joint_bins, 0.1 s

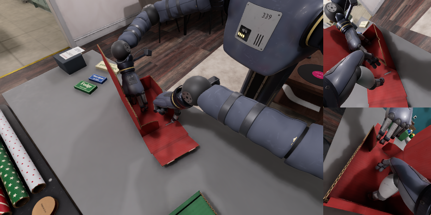R joints 62 47 -72 96 97 -60 -47, 520 -137 17, 1 1 -100, 8 100 1, 73, tips 15 3 124, 24 91 125, 6 91 125, -10 40 66, -21 39 59. L joints 81 38 -94 113 76 -47 -5, 467 15 58, 11 1 -99, -16 99 0, 36, tips 15 -21 124, 24 -72 125, 6 -72 126, -10 -40 66, -21 -39 59. Torso joints 593. Base. Camera 644 337 526, -28 -59 -75, -88 47 -5

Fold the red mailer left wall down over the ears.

128 128 128 128 128 128 128 197 128 128 128 128 128 128 128 128 128 128 128 128 128 128 128 130 134 130 128 136 127 119 97 128 128 128 128 128 129 128 128 128 128 128 128 128 128 128 128 128 128 128
